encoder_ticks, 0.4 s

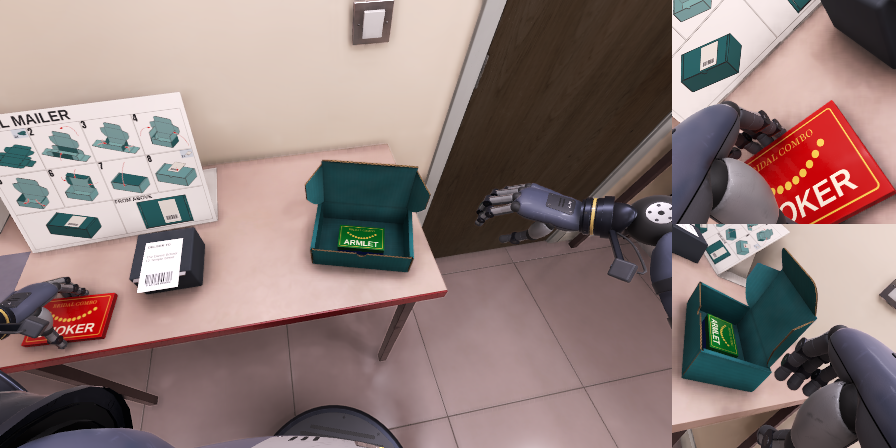R joints 17 45 -13 94 100 -67 -62, 516 -234 154, 16 39 -90, 34 84 43, 43, tips 15 18 124, 21 76 126, 4 75 125, -13 76 121, -27 78 109. L joints -43 33 43 103 58 -49 -16, 270 576 17, 0 0 -100, -97 -25 0, 90, tips 15 6 124, 21 -99 126, 4 -99 125, -13 -98 121, -28 -95 106. Torso joints 811. Base. Head 9 54. Camera 122 11 662, 58 9 -81, 15 -99 0
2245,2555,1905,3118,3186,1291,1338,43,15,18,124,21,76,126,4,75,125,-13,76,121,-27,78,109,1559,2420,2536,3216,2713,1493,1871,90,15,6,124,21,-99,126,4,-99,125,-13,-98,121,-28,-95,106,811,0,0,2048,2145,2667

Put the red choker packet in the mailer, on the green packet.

2244,2556,1906,3118,3187,1291,1337,42,15,18,124,21,76,126,4,76,126,-13,76,121,-28,78,109,1535,2431,2576,3262,2722,1455,1901,75,14,-5,126,21,-96,127,4,-93,125,-12,-95,122,-28,-95,106,811,0,0,2048,2145,2667
